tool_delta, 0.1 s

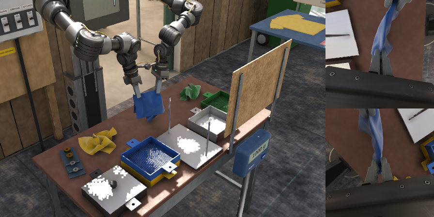R -116 873 1445, 21 98 -2, 40 -11 -91, 10. L -20 873 1486, -13 97 -18, -41 11 90, 2. Base. Camera 1049, 0 55 83, 100 -1 0

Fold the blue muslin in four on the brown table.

R502512490499502486496 L504502488507498487498 B500500500
